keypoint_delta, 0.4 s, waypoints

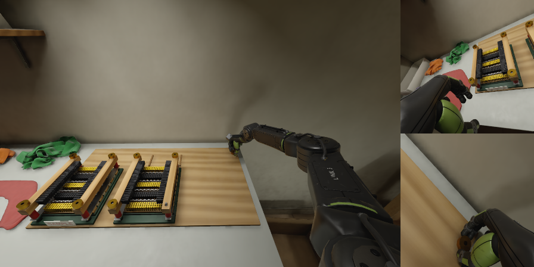R 190 559 683, 0 100 0, -27 0 96, 23, tips 15 27 124, 23 65 125, 7 65 125, -10 40 64, -21 39 58. L -479 325 149, 0 100 1, 49 1 -87, 40, tips 15 -19 124, 24 -74 125, 6 -74 125, -10 -40 66, -21 -40 59. Base. Camera 585, 0 54 84, 100 0 0

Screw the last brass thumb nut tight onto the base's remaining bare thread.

R480470471496500513504500483t500510498i500496499m500495498r500500496l501500496 L500501500498499504502499496t500500500i500500500m499500500r500500500l500500500 B500500500
